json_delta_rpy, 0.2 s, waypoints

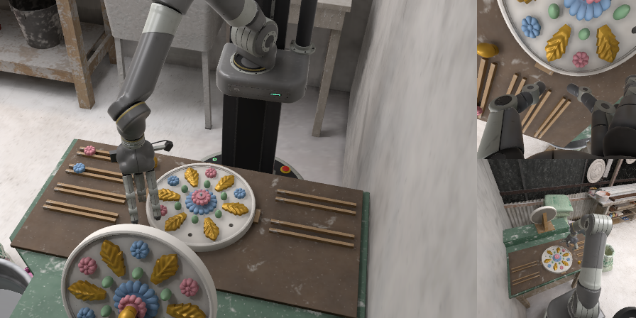R 555 -245 863, 0 0 -100, 91 42 0, 40, tips 0 -33 176, 30 123 158, 0 31 178, -30 123 158. Camera 1484 138 1959, -70 -8 -70, -16 99 4

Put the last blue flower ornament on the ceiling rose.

{"arm": {"position": {"x": -24.4, "y": -60.3, "z": -1.1}, "rotation": {"roll": 0.0, "pitch": 0.0, "yaw": -1.5}, "thumb": {"thumb_x": 0.0, "thumb_y": 0.2, "thumb_z": -0.1}, "index": {"index_x": 0.0, "index_y": 1.4, "index_z": -1.1}, "middle": {"middle_x": 0.0, "middle_y": 0.2, "middle_z": 0.0}, "ring": {"ring_x": 0.0, "ring_y": 0.9, "ring_z": -0.8}}}
